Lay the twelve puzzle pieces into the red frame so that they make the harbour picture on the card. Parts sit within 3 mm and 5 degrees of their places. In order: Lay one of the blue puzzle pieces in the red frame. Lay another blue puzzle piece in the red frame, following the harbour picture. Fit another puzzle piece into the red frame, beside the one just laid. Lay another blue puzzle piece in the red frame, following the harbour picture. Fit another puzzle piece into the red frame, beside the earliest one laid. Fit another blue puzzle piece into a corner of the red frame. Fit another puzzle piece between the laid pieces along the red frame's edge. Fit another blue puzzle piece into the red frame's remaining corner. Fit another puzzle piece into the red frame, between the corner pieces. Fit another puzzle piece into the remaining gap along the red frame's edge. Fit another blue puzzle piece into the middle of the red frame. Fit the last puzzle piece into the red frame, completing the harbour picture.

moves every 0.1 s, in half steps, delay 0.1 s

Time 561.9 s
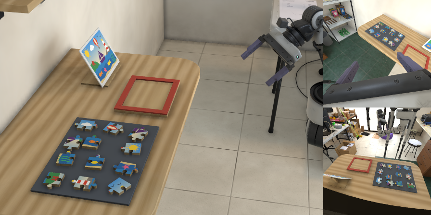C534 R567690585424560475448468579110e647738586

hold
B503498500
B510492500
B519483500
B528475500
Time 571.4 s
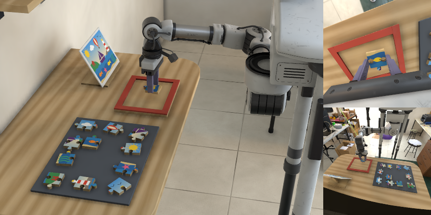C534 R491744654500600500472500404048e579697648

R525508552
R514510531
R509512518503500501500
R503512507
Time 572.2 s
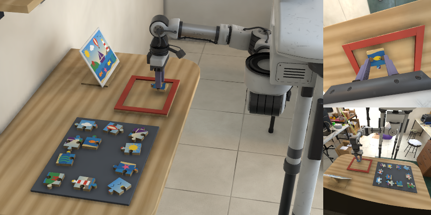C534 R496747665500600500478500403038e585699647

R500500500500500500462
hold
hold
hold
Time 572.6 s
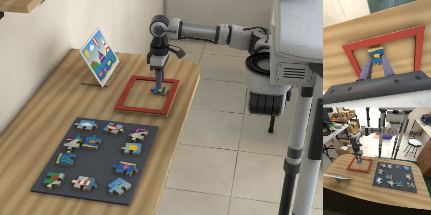C534 R496747665500600500478500403020e585699647

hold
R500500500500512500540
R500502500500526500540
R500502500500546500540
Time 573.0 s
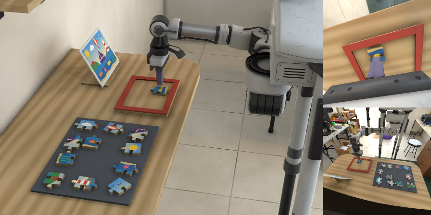C534 R496747665500600500472500404000e585699647

R501500502499562498540
R501500502499576498540
R498500501500584500529
R498502501500588500500
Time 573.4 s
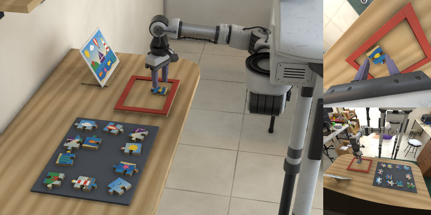C534 R496747665500600500431500428052e584698648

R501500502498590501500e500506500
R501500502497590499500
R500498500499590498500
R500498500499588498500
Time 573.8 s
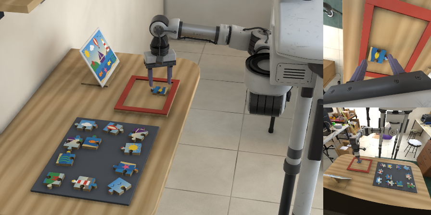C534 R496747665500600500401500486059e585699648

R500498500500588500500e502510499
R500500500500590500500
R500502500500590500500
R500502500499588498500
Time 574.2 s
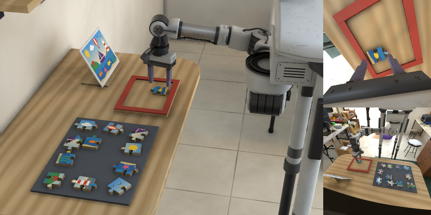C534 R496747665500600500413500549059e584700647

R500502500499588498500
R499502498500588500500
R500502500500588500500
R500500500498584501500
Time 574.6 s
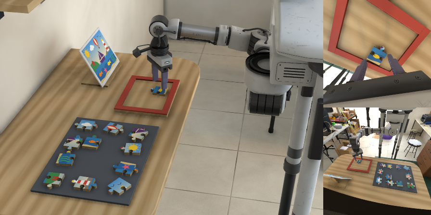C534 R496748665500600500460500592059e584700648

R500500500498578501500
R500502500499562498500e502508499
R500502500499546498500
R500500500500532500500
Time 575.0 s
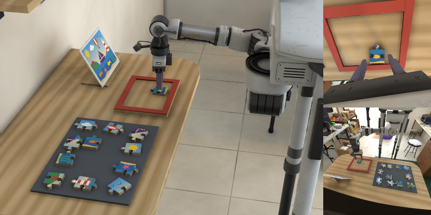C534 R496748665500600500511500599059e584701647

R500500500500522500500
R500500500500514500500
R500502500500508500500
hold
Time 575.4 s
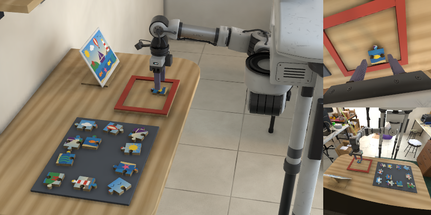C534 R496748665500600500526500597059e584701647

hold
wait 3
R500512500502500499500
R499522498
R499526498
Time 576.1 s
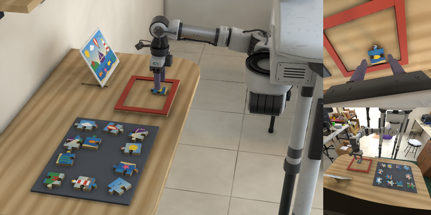C534 R496749665500600500526500596059e584702647

R500524500
R500518500
R500512500
hold
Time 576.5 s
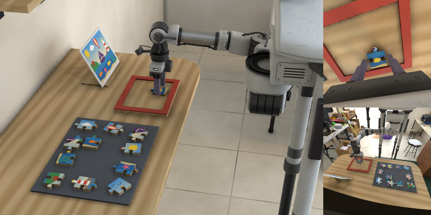C534 R496754665500600501526499596059e584704647

hold
R500500500500500500460
R500500500500500500460
R500500500500500500460
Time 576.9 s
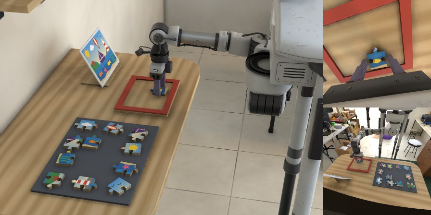C534 R496754665500600501526499596059e584704647

R500500500500500500460
R500500500500500500490
R500500500500500500490
R500500500500500500490
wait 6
R500482500
R500464500
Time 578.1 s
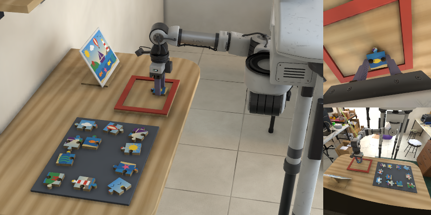C534 R496754665500600501526499596048e584704647

R500452500500496500500
R499452498498492501500
R501474497
R501502497
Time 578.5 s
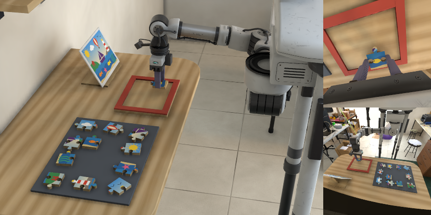C534 R496746665500600500524500597048e584700648

R500514500500498500500
R500512500
R500506500
hold
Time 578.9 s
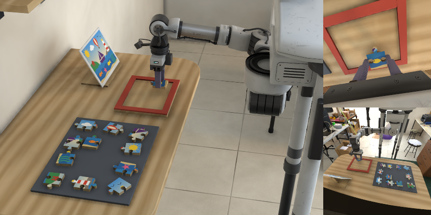C534 R496747665500600500522500598048e584700647

hold
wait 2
R504512500
R509524500
R509526500502500499500
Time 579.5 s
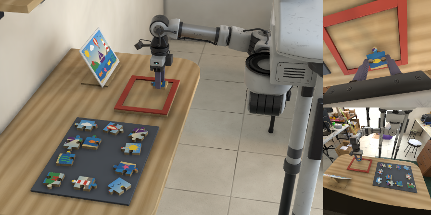C534 R496748665500600500522500598048e585701647

R506520499
R502512499
R500508500
R501508502
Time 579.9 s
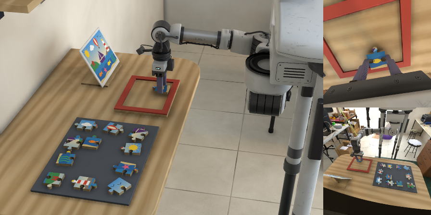C534 R498752664500600501522499598048e586703647

R500508500
R502508499
R502508499
hold
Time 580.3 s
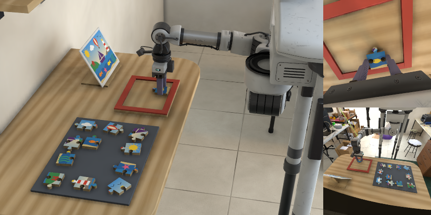C534 R498754664500600501522499598048e586704647

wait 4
R500500500500500500510
R500500500500500500507
hold
hold
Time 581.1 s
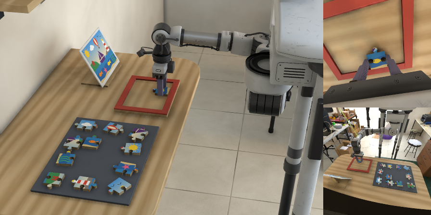C534 R498754665500600501522499598049e587704647

hold
hold
R500490500
R499474498
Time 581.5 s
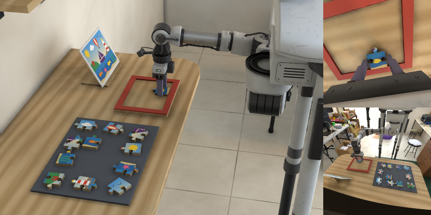C534 R498754664500600501522499598055e587704647

R486466480500502500500e490490502
R463468449500504500500e471492505
R442478423500506500504e450494506
R432488406500510500500e432494506
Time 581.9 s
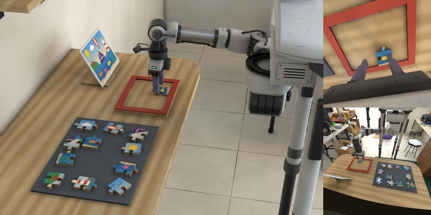C534 R493748657500600501524499597055e584702648

R425496398500514500500e424500503
R425498396497516499500
R425498396497514499500
R425500398498514501500
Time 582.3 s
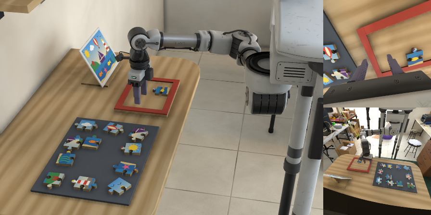C534 R477747636500600500534500594055e568701648

R426500400500514500500
R428500403500514500500
R438502416498510501500
R454504435498506501500
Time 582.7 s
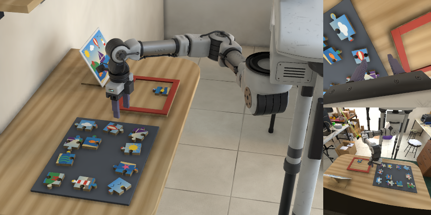C534 R461747615500600500543499590059e548700645

R469504457
R478506473
R488508484
R495510494
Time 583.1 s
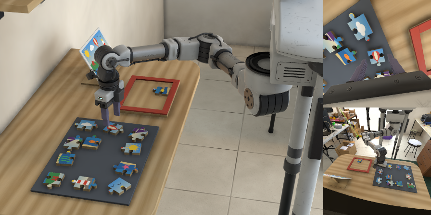C534 R455748606500600500544500590059e538700642

hold
R500504500
hold
R500500500
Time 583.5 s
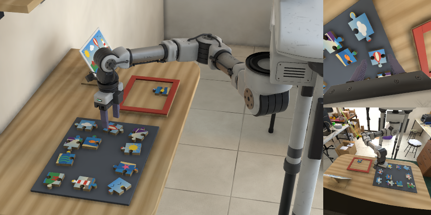C534 R454749606500600500544500590059e538700641

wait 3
R502510499502500499500
R504520500503500501500
R502526499e502520499
R503524501
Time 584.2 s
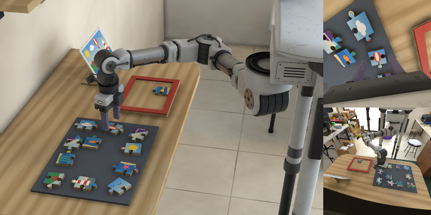C534 R455751606500600501544499590059e538701641

R502518499
R500510500
R500504500
hold
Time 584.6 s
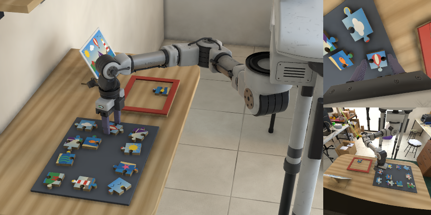C534 R455755606500600501544499590059e538704641

R500500500500502500460
R500500500500502500460
R500500500500500500460
hold
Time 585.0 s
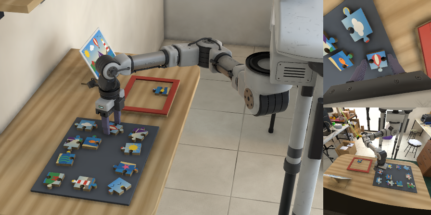C534 R455755606500600501545499589059e538704641

R500500500500500500460
R500500500500500500490
R500500500500500500490
R500500500500500500490
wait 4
R501484502
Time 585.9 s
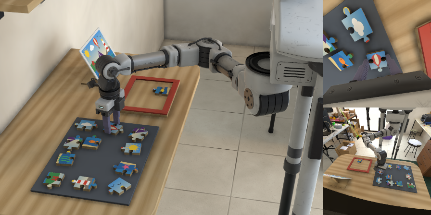C534 R455755606500600501545499589048e538704641

R502466508
R510458535502498499500
R518462567500496500500
R526474594500492500500
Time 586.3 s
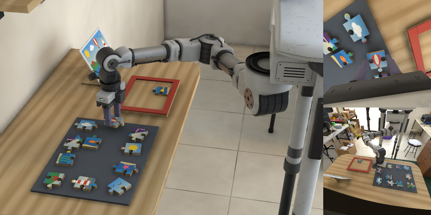C534 R456749611500600502544499590048e540701642

R532488611500488500500
R533496617500484500500
R534500619500484500500
R534502619502484499500e542500509
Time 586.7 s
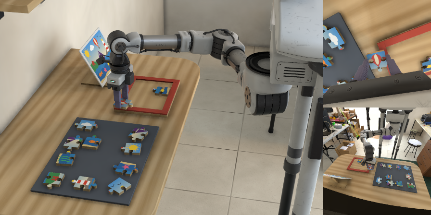C534 R463746634500600501535499594048e551699646

R533502617502486499500e538506506
R532502611500486500500e527500505
R530504601500488500500e521498503
R522508580
